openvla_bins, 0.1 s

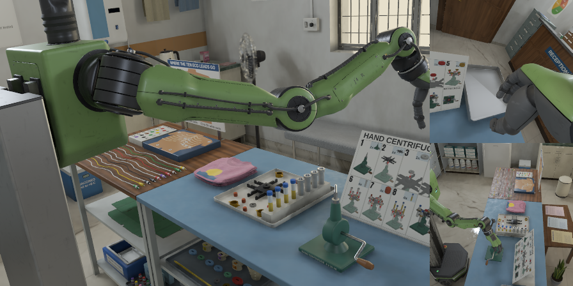R 519 -49 1043, 10 94 34, 99 -8 -6, 38, tips 15 20 124, 23 74 125, 6 73 125, -10 40 66. Base. Camera 791, -10 -94 -33

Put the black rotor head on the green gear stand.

128 128 129 128 128 128 102 128 128 128 128 128 128 128 128 128 128 128 128 128 128 134
